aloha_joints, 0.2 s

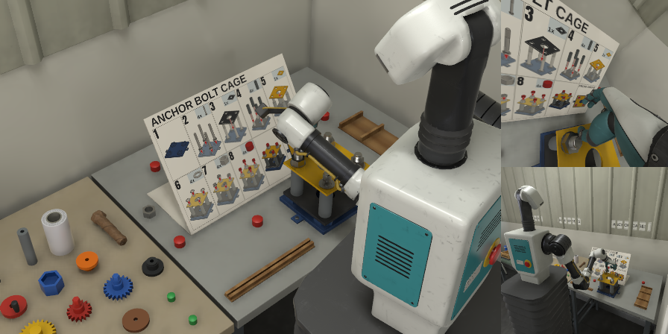R joints 15 11 97 -16 -85 44, 492 -369 158, 1 -1 -100, 68 -73 1, 49, tips 10 29 123, 24 92 125, 6 93 125, -10 40 66, -21 39 60. Torso joints 456. Base. Camera -280 700 1237, 49 -57 -66, -77 -64 -2
[0.259, 0.185, 1.701, -0.288, -1.488, 0.768, 0.51, 0.010, 0.029, 0.123, 0.024, 0.092, 0.125, 0.006, 0.093, 0.125, -0.010, 0.040, 0.066, -0.021, 0.039, 0.060, 0.456, 0.000, 0.000, 0.000]

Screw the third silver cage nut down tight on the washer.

[0.227, 0.155, 1.720, -0.312, -1.483, 0.763, 0.95, 0.006, -0.015, 0.120, 0.024, 0.092, 0.125, 0.006, 0.093, 0.125, -0.010, 0.040, 0.066, -0.021, 0.039, 0.060, 0.456, 0.000, 0.000, 0.000]
